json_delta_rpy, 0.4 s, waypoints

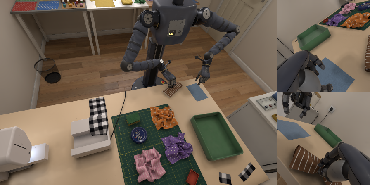R 350 -21 782, 42 17 -89, 82 34 46, 0, tips 14 40 125, 21 53 126, 3 52 126, -12 47 122, -28 48 109. L 395 182 828, 11 -24 -96, -94 30 -18, 25, tips 15 -19 124, 15 -75 125, 6 -43 74, -10 -40 66, -22 -39 60. Base. Camera 954 -574 1677, -54 23 -81, 28 96 8

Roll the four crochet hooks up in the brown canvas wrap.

{"right": {"position": {"x": 3.5, "y": 2.2, "z": 15.4}, "rotation": {"roll": -1.0, "pitch": 2.4, "yaw": 0.0}, "thumb": {"thumb_x": 2.7, "thumb_y": 19.2, "thumb_z": -7.4}, "index": {"index_x": -1.1, "index_y": -11.9, "index_z": -4.5}, "middle": {"middle_x": 0.7, "middle_y": -6.0, "middle_z": -2.8}, "ring": {"ring_x": 0.0, "ring_y": 0.7, "ring_z": 0.0}, "little": {"little_x": 0.1, "little_y": 0.0, "little_z": 0.0}}, "left": {"position": {"x": 0.0, "y": 0.1, "z": -0.2}, "thumb": {"thumb_x": 0.1, "thumb_y": -0.1, "thumb_z": 0.0}, "middle": {"middle_x": 0.1, "middle_y": -0.1, "middle_z": 0.5}, "ring": {"ring_x": 0.0, "ring_y": 0.1, "ring_z": 0.0}, "little": {"little_x": 0.4, "little_y": -0.1, "little_z": -0.8}}}
